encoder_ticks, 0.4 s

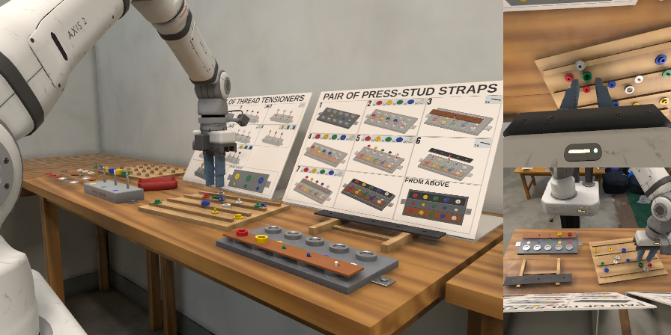R joints -35 45 75 0 60 31, 592 370 54, 0 0 -100, 6 -100 0, 27. Torso joints 400. Camera 65 -409 212, 63 77 -13, 77 -64 -2
1652,2555,2903,2050,2734,2403,27,400

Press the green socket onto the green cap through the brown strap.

1654,2574,2913,2050,2705,2402,27,400
